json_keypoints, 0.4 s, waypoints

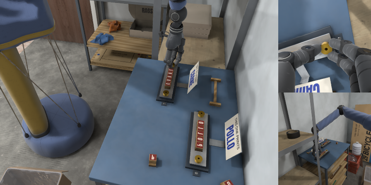R 621 -597 52, 0 0 -100, 90 43 0, 13, tips 0 -18 176, 15 18 177, -15 17 177. Base. Camera 34 -1345 761, 33 63 -70, 88 -47 -1
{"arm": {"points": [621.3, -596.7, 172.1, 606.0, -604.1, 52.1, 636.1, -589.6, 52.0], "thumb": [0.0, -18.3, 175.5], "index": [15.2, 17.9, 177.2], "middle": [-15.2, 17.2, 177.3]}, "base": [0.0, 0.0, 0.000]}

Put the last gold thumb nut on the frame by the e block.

{"arm": {"points": [620.8, -594.4, 174.1, 610.7, -591.2, 54.1, 629.8, -597.2, 54.0], "thumb": [0.0, -11.0, 172.7], "index": [15.2, 11.5, 174.8], "middle": [-15.2, 11.2, 175.3]}, "base": [0.4, -0.3, 0.000]}
